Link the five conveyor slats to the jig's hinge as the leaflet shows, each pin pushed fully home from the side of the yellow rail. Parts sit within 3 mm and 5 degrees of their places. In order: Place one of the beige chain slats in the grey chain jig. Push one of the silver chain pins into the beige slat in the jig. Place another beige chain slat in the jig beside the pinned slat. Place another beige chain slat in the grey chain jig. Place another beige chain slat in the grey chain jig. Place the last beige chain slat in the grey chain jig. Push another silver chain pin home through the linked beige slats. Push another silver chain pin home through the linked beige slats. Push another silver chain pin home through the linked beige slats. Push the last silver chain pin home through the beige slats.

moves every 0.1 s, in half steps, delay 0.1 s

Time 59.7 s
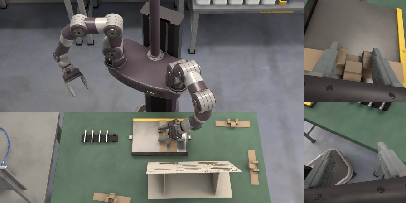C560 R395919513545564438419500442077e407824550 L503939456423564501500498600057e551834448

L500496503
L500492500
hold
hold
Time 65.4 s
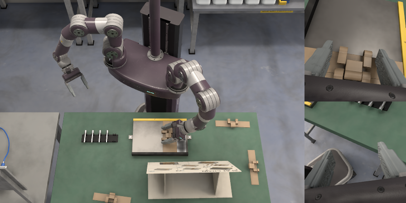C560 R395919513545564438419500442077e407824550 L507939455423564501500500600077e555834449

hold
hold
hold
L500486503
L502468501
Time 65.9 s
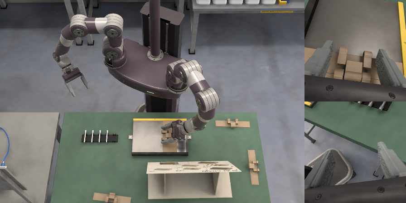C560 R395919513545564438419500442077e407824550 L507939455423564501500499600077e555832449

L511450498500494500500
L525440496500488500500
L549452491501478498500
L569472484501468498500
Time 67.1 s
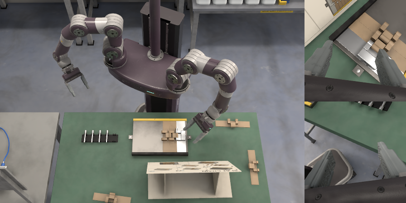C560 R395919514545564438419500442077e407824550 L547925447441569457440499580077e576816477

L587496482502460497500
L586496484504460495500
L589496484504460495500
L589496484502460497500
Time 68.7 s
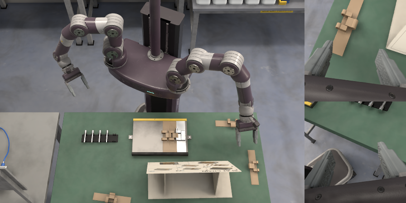C560 R395919514544564438419500442077e407824550 L619922434517577439404499472077e581816483

L537500480506460499500
L528500479504460501500
L521500475503460500500
L515500476504460498500e474504468
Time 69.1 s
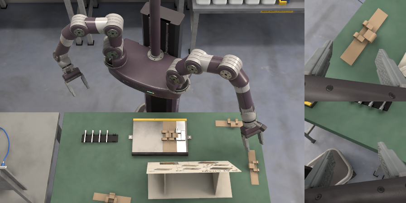C560 R395919513544564438419500442077e407824550 L626923430531579447414499448077e578817477

L507502480504464501500
L504502481504470501500
L504502481504474501500
L501502486502478501500
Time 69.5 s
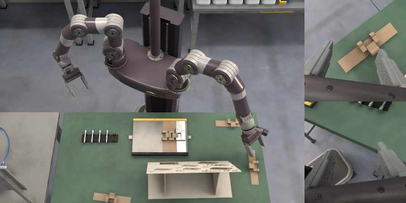C560 R395919513544564438419500442077e407824550 L628924424543581460431500427077e572820473

L497500490502482501500
L496500495502484501500
L498502496502484501500
L501504488502480501500
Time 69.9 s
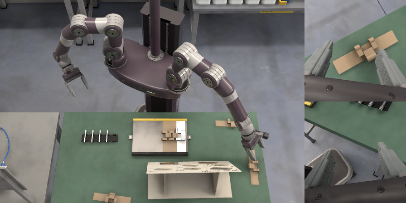C560 R395919514544564438419500442077e407824550 L627924422546582466441499419077e562832478

L503504482502470501500
L501504478502462501500e490532473
L502502477502460501500e501518461
L503502475500462503500
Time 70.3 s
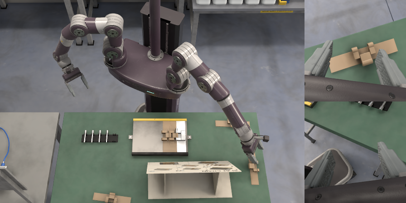C560 R395919513544564438419500442077e407824550 L628925418552583480464500407077e559839473

L501502476500462503500
L499504477500462503500
L500510480500468503500
L499518484500476503500
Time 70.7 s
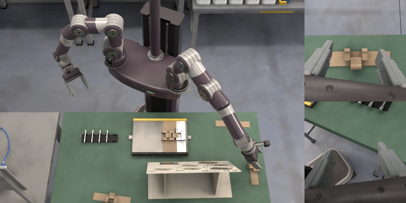C560 R395919513544564438419500442077e407824550 L628926413553584493488500401077e561845465

L500524493
L500522500500496500500
L499512502
hold
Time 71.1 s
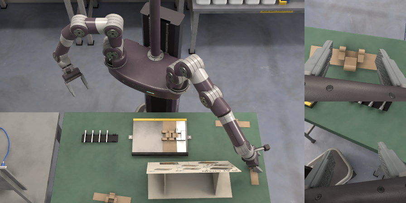C560 R395919513544564438419500442077e407824550 L628931412553585498496500400077e562849462

hold
hold
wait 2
L498496503
hold
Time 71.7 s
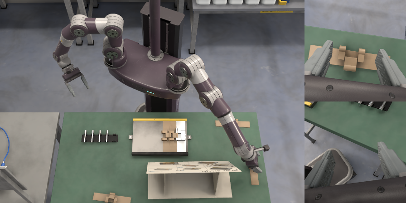C560 R395919513544564438419500442077e407824550 L628931412553585498496500400077e562849462

hold
hold
L502512501
L503526502500498500500
L505538504
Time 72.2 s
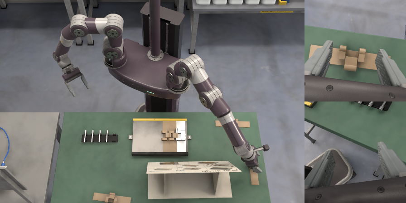C560 R395919513544564438419500442077e407824550 L628934412553585499497500400077e562851461

L503542502
L500536503
L499526502498500499500
L499514502
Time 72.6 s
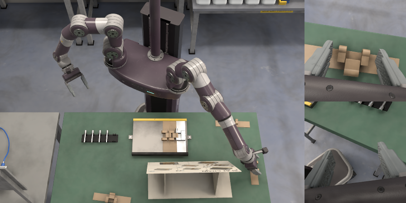C560 R395919513544564438419500442077e407824550 L629941412553585499497500400077e563856460

L499504502
hold
hold
L499498502500500500468
hold
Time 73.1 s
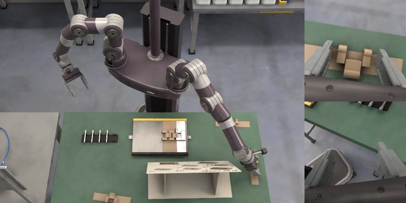C560 R395919513544564438419500442077e407824550 L629943412553585498497500400077e563857460

hold
hold
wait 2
L500482500
L500464500
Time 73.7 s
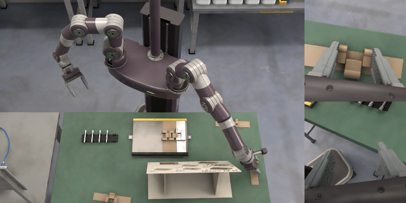C560 R395919513544564438419500442077e407824550 L629941412553585498497500400057e563856460

L499440504500504500500
L500426510500510500500
L499438519500522500500e490450535
L498464523502534501500
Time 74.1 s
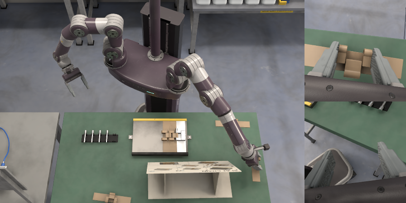C560 R395919513544564438419500442077e407824550 L629929414553585493488500401057e561846465

L498482526502538501500
L498492526500538500500
L498494526500538500500
L495494526499538502500
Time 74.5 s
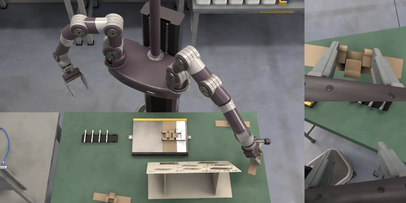C560 R395919513544564438419500442077e407824550 L628926419549585479460500408057e561838473

L495494526500540503500
L497494525502538501500
L499494519500532500500
L500496517500524500500
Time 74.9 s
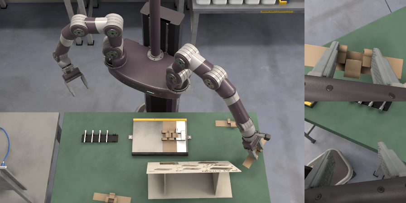C560 R395919514545564438419500442077e407824550 L628925424541585466435500424057e569825474

L495500516502522501500
L494498515499524502500
L493494520499530502500
L489492525500536500500
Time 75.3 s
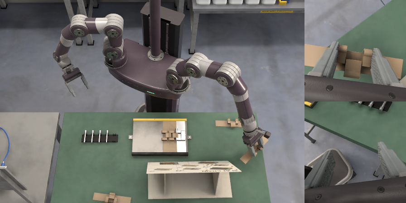C560 R395919513545564438419500442077e407824550 L627925428533585459421500438057e578817472

L485494527500538500500
L478496526499540502500
L469496525499540502500
L462496522500540500500
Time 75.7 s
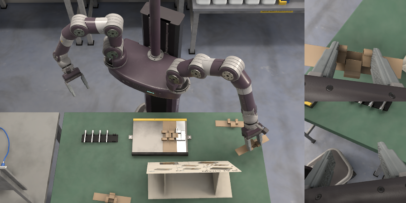C560 R395919513544564438419500442077e407824550 L623924433521585451408500460057e582815478

L453496520500540500500
L443498517500540500500
L433498517500538500500
L422498515500540500500
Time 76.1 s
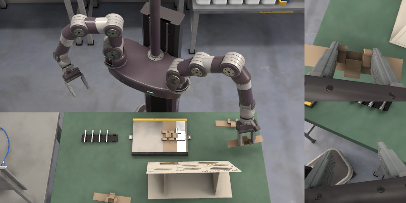C560 R395919513544564438419500442077e407824550 L611924437506585447401500489057e581813482

L413500513500540500500
L407500511500540500500
L405500512500540500500
L402502512500540500500
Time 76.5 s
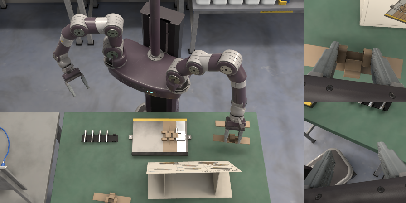C560 R395919513544564438419500442077e407824550 L589925440489585448402500521057e578810481

L402502512499540502500
L403500513499540502500
L405500515500540500500
L403502513500540500500
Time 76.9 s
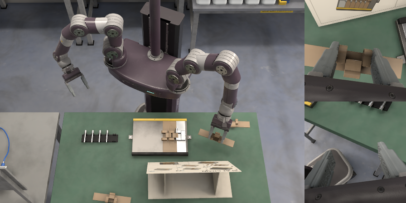C560 R395919514544564438419500442077e407824550 L568925443474585454413500549057e573808479

Re500502500 L403502513500540500500e479496472
L405502515500540500500
L405502515500540500500
L404502516500540500500
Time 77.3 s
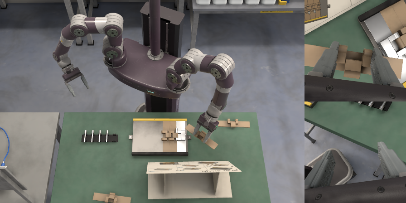C560 R395919513545564438419500442077e407824550 L550926446463585462428500569057e567808473

L405502517500540500500
L405502517500540500500
L407502516500542500500
L408502517500540500500
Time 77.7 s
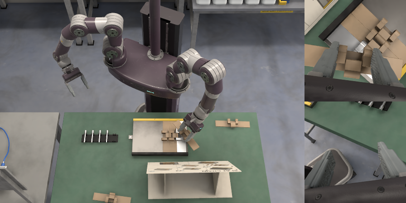C560 R395919513544564438419500442077e407824550 L529926450454585475452499588057e556808465

L408502517499540502500
L410500518499540502500
L410500518500540500500
L411504516500538500500
